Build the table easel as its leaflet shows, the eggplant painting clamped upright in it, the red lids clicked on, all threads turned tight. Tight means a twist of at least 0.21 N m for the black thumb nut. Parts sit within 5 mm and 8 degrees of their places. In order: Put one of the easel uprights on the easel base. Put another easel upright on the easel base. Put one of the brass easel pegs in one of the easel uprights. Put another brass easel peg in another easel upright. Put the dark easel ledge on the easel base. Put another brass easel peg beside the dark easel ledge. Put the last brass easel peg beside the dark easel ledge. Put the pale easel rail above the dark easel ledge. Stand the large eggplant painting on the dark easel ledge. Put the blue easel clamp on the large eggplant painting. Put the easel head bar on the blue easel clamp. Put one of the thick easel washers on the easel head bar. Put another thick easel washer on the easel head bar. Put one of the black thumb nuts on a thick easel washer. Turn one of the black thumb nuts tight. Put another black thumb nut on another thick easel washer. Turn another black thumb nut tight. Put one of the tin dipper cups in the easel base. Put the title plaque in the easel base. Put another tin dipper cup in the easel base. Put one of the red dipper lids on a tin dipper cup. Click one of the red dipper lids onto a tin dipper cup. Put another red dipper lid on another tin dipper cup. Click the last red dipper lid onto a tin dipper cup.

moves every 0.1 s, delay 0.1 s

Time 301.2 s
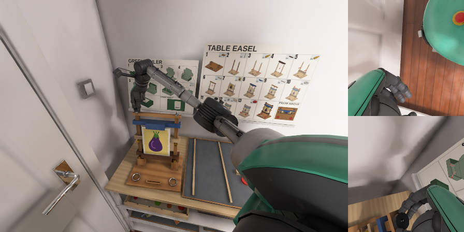C532 R451573383499597474460523589021t513528624i524564626m506563624r490541557l478541552e530550332 L428742172527571435551433446025t515473624i521433626m504434625r488432622l473430609e449611181 E464531

R499499500498552490500r499501499l500501499
R499499500499551490500e463482491
R499499500499546491500
R499498500499538492500t506522493r500502499
R499498500499533493500
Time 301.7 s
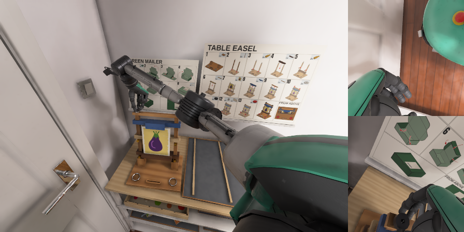C532 R452572383493597475546525585021t513527624i524564626m506563625r490542556l478542551e512542327 L428742172527571435551432446025t515473624i521433626m504434625r488432622l473430609e449611181 E464531

R499498500499527495500
R499498500499514497500
hold
hold
Rt505519494i498490497m500493497
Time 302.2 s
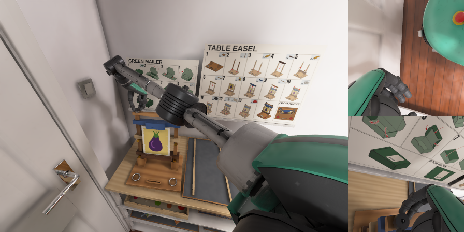C532 R451573383492597476566523571021t513527624i524564626m506563625r490543556l478542551e502536321 L428742172527571435551432446025t515473624i521433626m504434625r488432622l473430609e449611180 E464531

Rt502508498i499496499m500497499
Rt500499500i500501500m500501500
hold
Rt500499500i500502500m500502500
Rt501499500i500502500m500502500
Rt501497500i500504500m500504500
Rt501497500
